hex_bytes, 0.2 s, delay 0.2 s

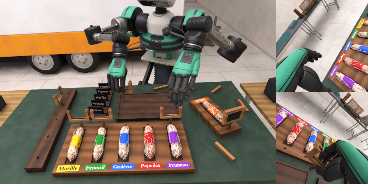R -95 476 710, -1 100 0, -17 0 -99, 9, tips 15 34 124, 22 59 126, 4 56 125, -13 53 122, -27 55 110. L 119 375 531, 0 100 0, 49 0 87, 96, tips 15 12 123, 21 -106 124, 4 -106 125, -13 -107 122, -28 -104 102. Base. Camera 1485, -3 57 82, 100 5 0

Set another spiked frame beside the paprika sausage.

9BF9008B77F47F667FFFF800800800800800800800800800800800800800800800800800800800800800000800800800800800800800800800800800800800800800800800800
